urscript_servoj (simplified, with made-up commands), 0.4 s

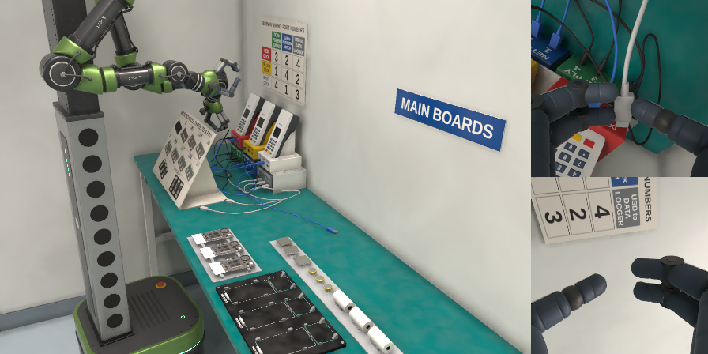R joints 1 -51 142 -2 -30 2, 388 -231 1263, 98 -4 20, -20 1 98, 21, tips 0 -20 129, 12 18 131, -12 19 131. L joints -19 4 87 -30 -105 -52, 480 135 950, 17 -9 -98, -33 93 -14, 11, tips 0 18 128, 12 -10 130, -12 -10 130. Torso joints 842. Base. Camera -409 -1707 1557, 48 79 -38, 85 -52 0
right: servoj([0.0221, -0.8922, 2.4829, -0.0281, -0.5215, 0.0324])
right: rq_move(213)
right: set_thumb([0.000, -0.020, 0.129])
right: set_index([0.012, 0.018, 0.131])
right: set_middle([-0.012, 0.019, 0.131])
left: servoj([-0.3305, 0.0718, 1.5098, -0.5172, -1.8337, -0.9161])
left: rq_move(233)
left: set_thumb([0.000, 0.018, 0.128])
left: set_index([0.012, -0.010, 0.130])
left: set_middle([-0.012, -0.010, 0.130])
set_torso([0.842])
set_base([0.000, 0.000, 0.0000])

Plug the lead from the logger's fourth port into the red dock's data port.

right: servoj([0.0187, -0.8931, 2.4832, -0.0334, -0.5203, 0.0380])
left: servoj([-0.4552, 0.2705, 1.1300, -0.6470, -1.6644, -1.2041])
left: rq_move(255)
left: set_thumb([0.000, 0.011, 0.125])
left: set_index([0.012, -0.004, 0.127])
left: set_middle([-0.012, -0.005, 0.127])
